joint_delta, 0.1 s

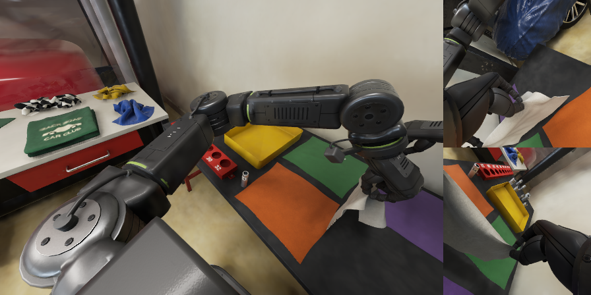R joints 107 41 -99 76 118 -59 -49, 624 -170 222, 25 -6 -97, 26 96 1, 0, tips 13 34 103, 14 46 105, 6 38 53, -9 36 47, -18 35 43. L joints 91 15 -73 100 95 -67 -25, 433 -120 221, 25 -6 -97, 25 97 1, 0, tips 11 -34 104, 14 -46 105, 6 -38 55, -8 -35 49, -18 -35 44. Torso joints 585. Base. Head 36 44. Camera 117 40 510, 58 43 -69, 59 -81 -1

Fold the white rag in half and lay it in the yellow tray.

R499493499494499500501500t501511496i502488495m500500501r500499500l500500500 L497505502500502500495500t501495498i501504499m500500500r500500500l500500500 B516527500
